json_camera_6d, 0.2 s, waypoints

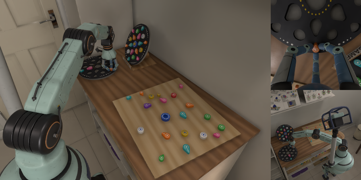R -160 -144 1227, 4 74 67, 86 -37 36, 20, tips 0 -17 146, 15 9 146, -16 10 146. Base. Camera 721, -5 -75 -66
{"arm": {"position": [-0.160, -0.144, 1.227], "rotation": [-0.511, -0.563, 0.650, 0.859, -0.369, 0.356], "gripper": 0.020, "thumb": [0.000, -0.017, 0.146], "index": [0.015, 0.009, 0.146], "middle": [-0.016, 0.010, 0.146]}, "base": [0.000, 0.000, 0.000]}

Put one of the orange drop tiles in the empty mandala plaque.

{"arm": {"position": [-0.160, -0.143, 1.227], "rotation": [-0.511, -0.563, 0.650, 0.859, -0.369, 0.356], "gripper": 0.027, "thumb": [0.000, -0.021, 0.146], "index": [0.018, 0.010, 0.146], "middle": [-0.019, 0.011, 0.146]}, "base": [0.001, -0.001, 0.000]}
